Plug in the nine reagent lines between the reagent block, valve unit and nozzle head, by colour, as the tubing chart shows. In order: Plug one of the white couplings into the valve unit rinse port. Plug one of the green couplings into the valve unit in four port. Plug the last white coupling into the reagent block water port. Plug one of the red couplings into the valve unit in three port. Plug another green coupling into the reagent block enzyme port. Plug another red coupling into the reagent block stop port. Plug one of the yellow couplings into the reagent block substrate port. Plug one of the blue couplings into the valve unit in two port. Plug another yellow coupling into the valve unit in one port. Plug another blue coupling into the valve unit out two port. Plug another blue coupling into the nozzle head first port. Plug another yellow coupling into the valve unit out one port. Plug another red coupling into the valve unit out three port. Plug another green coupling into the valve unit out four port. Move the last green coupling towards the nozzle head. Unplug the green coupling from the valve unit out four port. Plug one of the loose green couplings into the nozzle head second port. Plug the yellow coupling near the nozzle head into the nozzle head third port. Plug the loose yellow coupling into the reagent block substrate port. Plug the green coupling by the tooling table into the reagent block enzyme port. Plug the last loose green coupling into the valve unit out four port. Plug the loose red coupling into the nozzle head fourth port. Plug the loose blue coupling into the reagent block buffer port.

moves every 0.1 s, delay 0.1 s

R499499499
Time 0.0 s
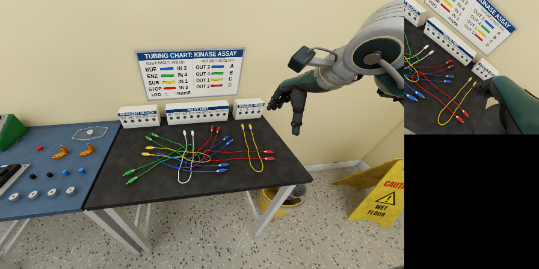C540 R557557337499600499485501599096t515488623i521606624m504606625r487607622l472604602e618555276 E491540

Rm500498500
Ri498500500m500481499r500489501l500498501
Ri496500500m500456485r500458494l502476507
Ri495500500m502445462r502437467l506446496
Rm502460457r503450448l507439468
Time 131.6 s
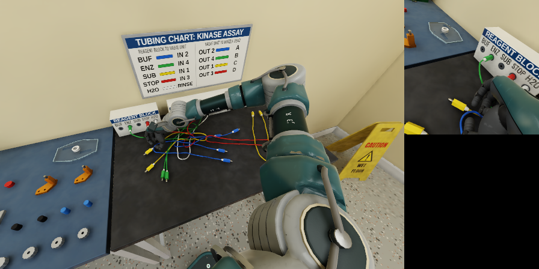C546 R447628353478595476422498562010t517529606i518565608m507543574r490540566l479539559e552552341 E459546

R496517497
R499513498
R500506499
hold
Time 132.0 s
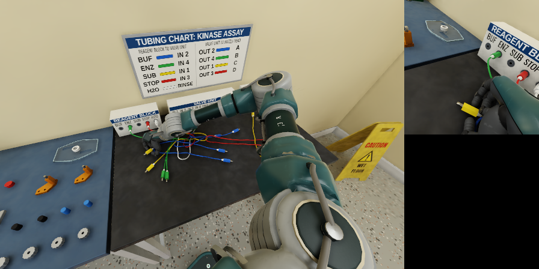C546 R444634352476594477423496564009t517530606i518565608m507543574r490540566l479539559e550555342 E459546

R500503499
hold
Rt500502501i500497500
Rt500504501i501495500
Ri501495500
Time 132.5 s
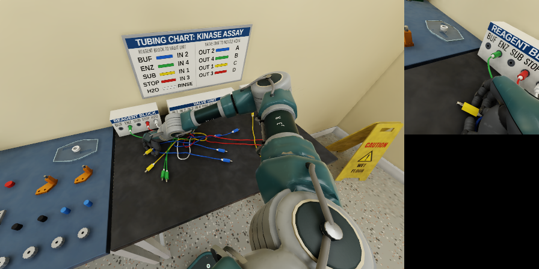C546 R444634352476594477423496564008t518530605i518563608m507543574r490540566l479539559e549555342 E459546

Ri501495500
Ri500499500
Rt500505498i501492496m500500499r500500499l500500499
Rt501514494i503485491m500500497r500500497l500500497
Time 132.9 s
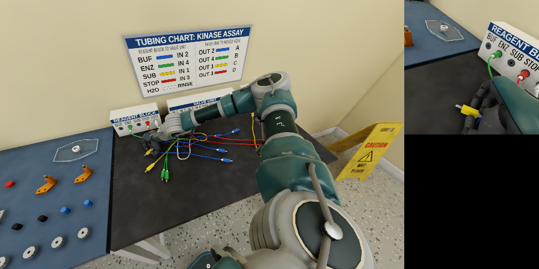C546 R444634352476594477423496564003t518533606i518560608m507543574r490540566l479539559e549555342 E459546

Rt502520489i504480486l501500497
Ri504481488m500500497r500500497
Rm500500497r500500497l501501498
Rm500500497l500500498
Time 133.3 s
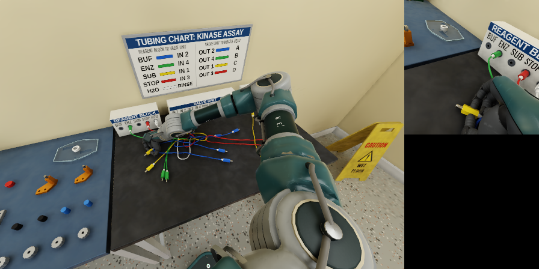C546 R444634352476594477423496564000t518534605i519557606m507543570r490540563l479539556e549555342 E459546

Rt502520489i504482489m500500497r500500497l500500498
Rm500500497r500500497l500500498
hold
Ri504481488m500500497r500501497l500501498
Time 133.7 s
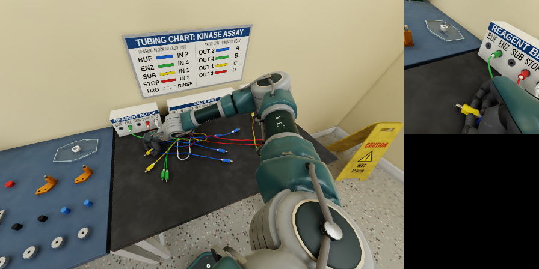C546 R444634352476594477423496564000t518535605i519557607m507543567r491540559l479540554e549555342 E459546

hold
R500501499
R500495499m500501498r499501499l500501499
R500488499500501500500
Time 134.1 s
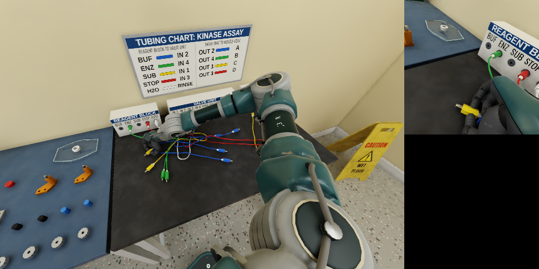C546 R444634352476594477423496564000t518535605i519557607m507543564r491541557l479541552e550555342 E459546

R500479497500506500500t502518489i504482489m500501499r499501499l500501499
R501474494499514500500t501514492i503486492m500501499r500501499l500501499
R500478492498525500500t501510495i502490495
R498485491497535500500t501511494i502488494r500501499
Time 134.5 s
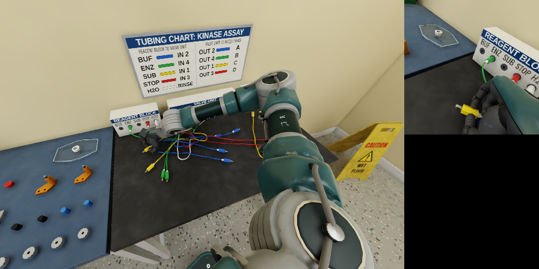C546 R444626351473594479433497574001t518535606i519557607m507545562r490542556l478542551e552555341 E459546

R497489492496540501500t502514493i503487493e481503503
R495490495497541502500t502516491i501485491
R494492498497541502500t503518489i500483489
R494494499497542502500t504520488i504482488
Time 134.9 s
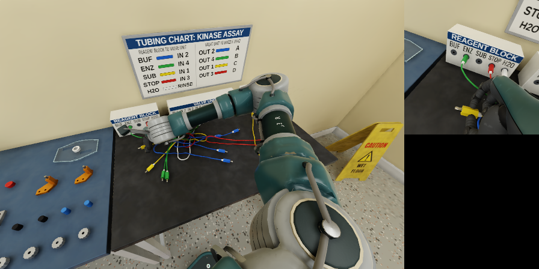C546 R443621350463592493485501599001t517534606i519556607m507545562r490543555l478542550e542557343 E459546

R493495502498542502500t504521487i504481487m500500501
R491496504498542502500
R490498507498541503500e452507497
R489499509499541503500e452507494
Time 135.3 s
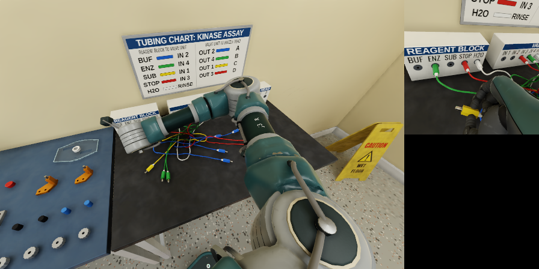C546 R440619352461591514544505590001t517535606i519556607m507545563r490543555l478542550e523560343 E459546

R489500512499541503500e454505492
R488502513499540502500e452494489
R487504518500535502500e456486488
R486505522501528502500e460487487
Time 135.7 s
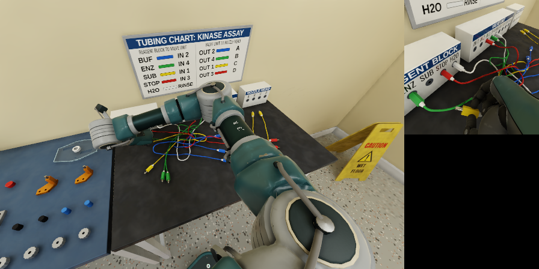C546 R436620359471590534586509550001t516535606i519556607m507545563r490543555l478542550e504559339 E459546

R489509524501517501500e473497490
R492509523501507501500
R495509519500502500500
R495506514
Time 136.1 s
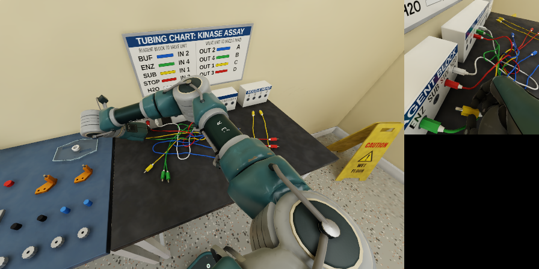C546 R432622370477589541595510531001t516535606i519556607m507545563r490543555l478542550e496556336 E459546

R496504508t505519489i503483489
R497502505t503515492i503485492m500500499r500501500
R499500502t503511495i502489495
Rt503513493i502487493
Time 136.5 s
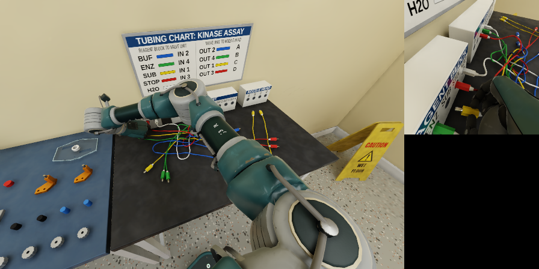C546 R430623374477589540595510531001t515535606i519556608m507545562r490543555l478542550e495558335 E459546

Rt504516491i502485491
Rt504515492
Rt504516491
Rt505518490i503483490
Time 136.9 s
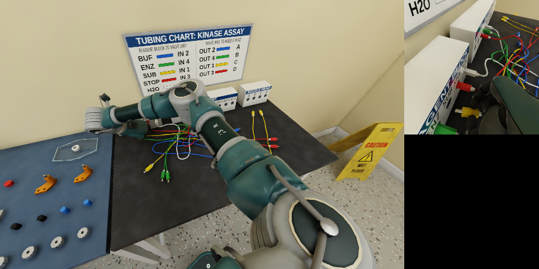C546 R431623374477589540595510531001t515535606i519556608m507545562r490544555l478542550e495558335 E459546

Rt505520488i504482488
Rt505519489i504483489
Rt504514492i502486492r500500499
R500498501496502499500t504510495i502490495
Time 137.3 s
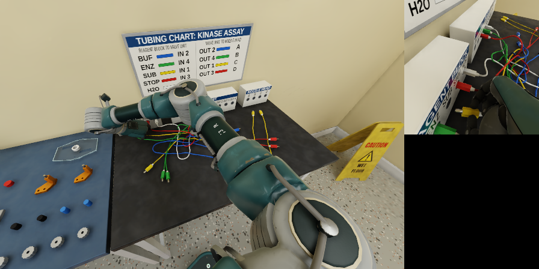C546 R431623374477589540595510531001t514535606i519556608m507545562r490544555l478542550e495558335 E459546

R500497504492504498500
R500497506491505497500t504512494i501489494r499500500
R500498505492505497500t504511494
R501498505494504498500t504513493i500488493r500500501
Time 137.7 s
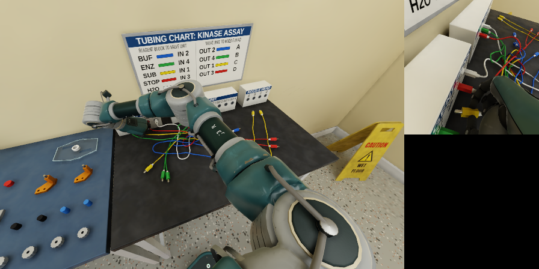C546 R431623375482593532596510524001t515534606i522556608m507545562r490543555l478542550e491558333 E459546

R501499503495502499500t504515492i499487492m500500501
R501499503498501500500t505517490i500485490
Rt505519489i501483489
Rt506521487i503481487
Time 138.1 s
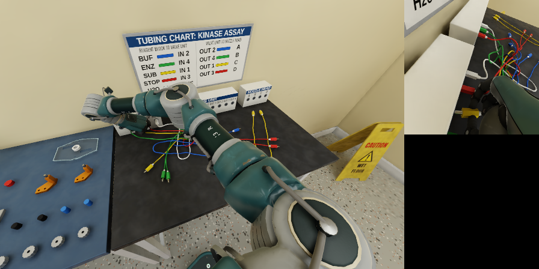C546 R431622376485595527597510520001t514534606i519555608m507545563r490543556l478542550e490558332 E459546

Rt506522486i504480486
hold
hold
hold
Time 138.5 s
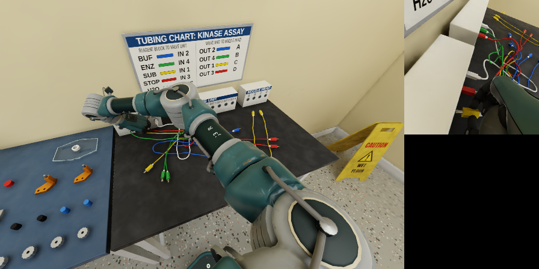C546 R431622376485595527597510521001t514535606i519555608m507545563r490543556l478542550e490558333 E459546

hold
hold
hold
hold
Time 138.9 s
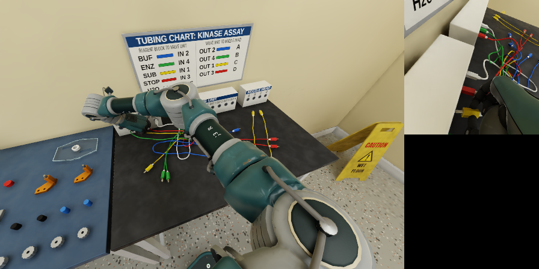C546 R431622376485595527597510521001t514535606i519555608m507545563r490543556l478542550e490558333 E459546

hold
hold
hold
hold
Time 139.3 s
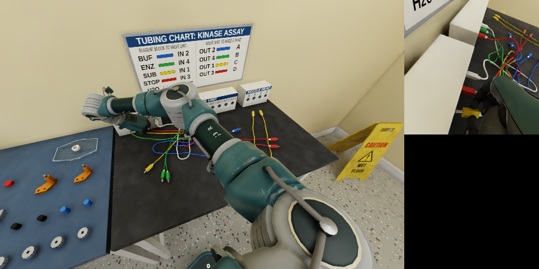C546 R431622376485595527597510520001t514535606i519555608m507545563r490543556l478542550e490558333 E459546

hold
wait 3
Rt505521487
hold
hold
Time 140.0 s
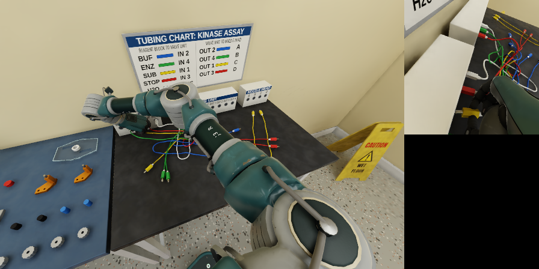C546 R431622376485595527597510521000t513535606i519555608m507545563r490543556l478542550e490558333 E459546

hold
hold
hold
hold
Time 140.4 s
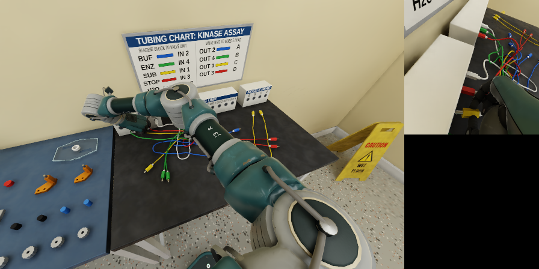C546 R431622376485595527597510520000t513535606i519555608m507545563r490543556l478542550e490558333 E459546

hold
hold
hold
hold
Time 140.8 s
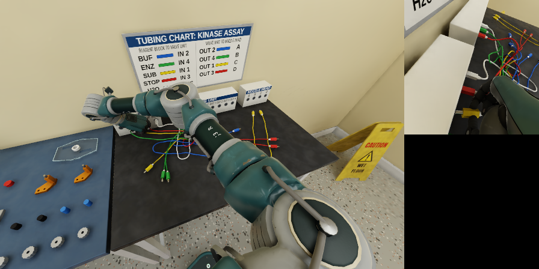C546 R431622376485595527597510520000t513535606i519555608m507545563r490543556l478542550e490558333 E459546

R501500499
R502501500
R502501502
R501501502
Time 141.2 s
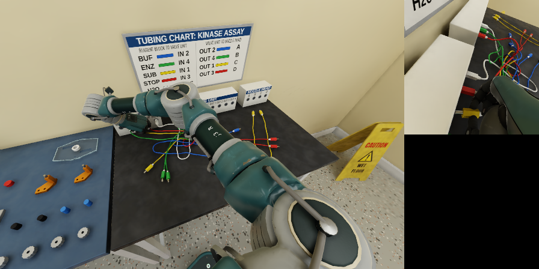C546 R431622377485595527597510521000t513535606i519555608m507545563r490543556l478542550e490558333 E459546

R500498502
R499496501
hold
R499499501
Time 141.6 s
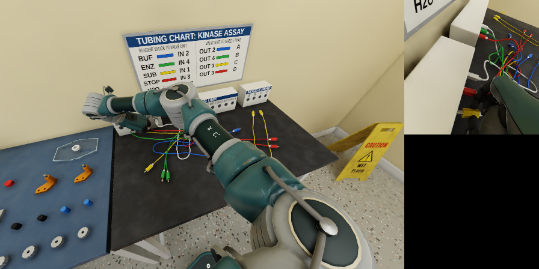C546 R431622377485595527597510520000t513535606i519555608m507545563r490543556l478542550e489558332 E459546

R500501502
R500502503
hold
hold
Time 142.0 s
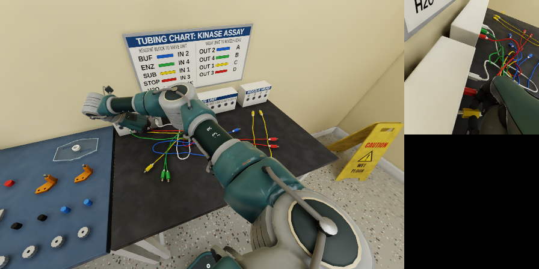C546 R431622378485595527597510520000t513535606i519555608m507545563r490543556l478542550e488559333 E459546

hold
R501501502
hold
R501501502499499501500
hold
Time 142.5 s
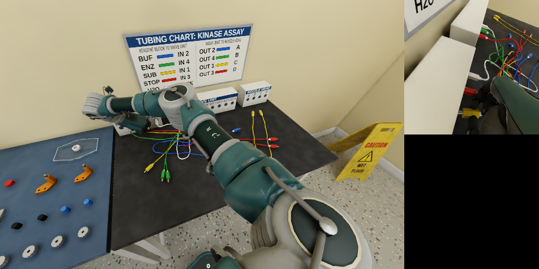C546 R431622378485595527597510520000t513535606i519555608m507545563r490543556l478542550e489559333 E459546

hold
hold
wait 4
R503501500
R504501498
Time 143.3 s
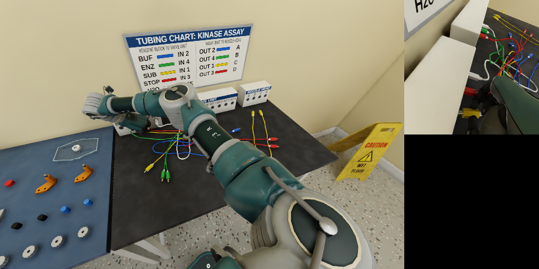C546 R431622378484595527597510520000t513535606i519555608m507545563r490543556l478542550e489558333 E459546

R505502498
R504503500
R503503501
R502502502
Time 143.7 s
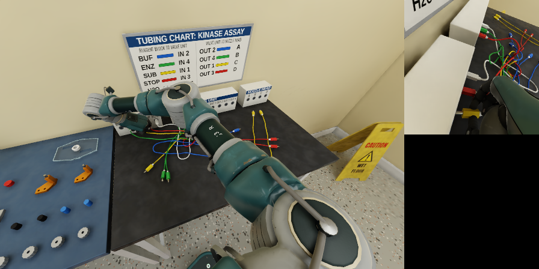C546 R432623377484595527597511521000t513535606i519555608m507545563r490543556l478542550e491558333 E459546

R501500502
R501497501
R501497502
R501499502
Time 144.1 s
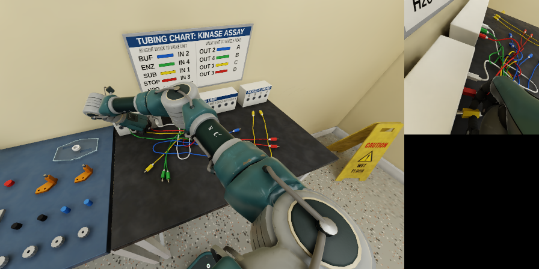C546 R432622377484595526597510520000t513535606i519555608m507545563r490543556l478542550e490558333 E459546

R501501503t505521487i504480485
R501502503
R501502504
hold
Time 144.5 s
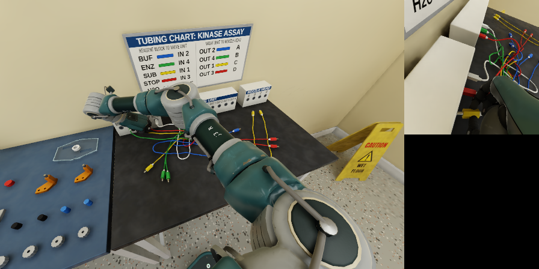C546 R431622378484595527597511520000t511535606i519555608m507545563r490543556l478542550e490559333 E459546

hold
hold
hold
hold
